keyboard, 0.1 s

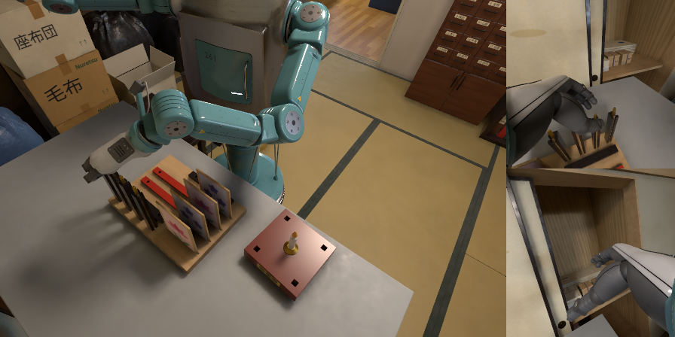R -507 210 622, -14 45 -88, -93 -36 -4, 96, tips 15 -12 123, 21 106 124, 4 106 125. L -303 483 408, -48 79 39, 63 0 78, 32, tips 15 -23 125, 24 -70 126, 6 -70 125. Base. Camera 690, 2 77 64, 100 -3 0

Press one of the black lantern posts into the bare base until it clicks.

L> f11 x9 thumb 0 -4 -1 index -1 1 -1 middle 0 0 -1
